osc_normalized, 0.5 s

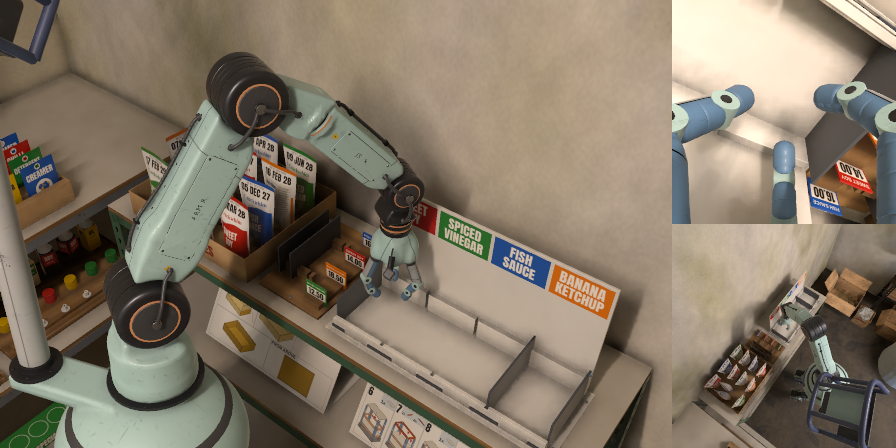R 308 -325 103, -1 0 -100, 36 93 0, 48, tips 0 -32 147, 28 16 147, -27 16 146. Base. Camera -719 -572 1146, 72 26 -64, 33 -94 -1

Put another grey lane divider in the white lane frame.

[0.315, 0.642, 0.016, 0.007, -0.006, 0.013, 0.33, 0.000, 0.000, 0.000, 0.000, 0.000, 0.000, 0.000, 0.000, 0.000, 0.000, 0.000, 0.000]
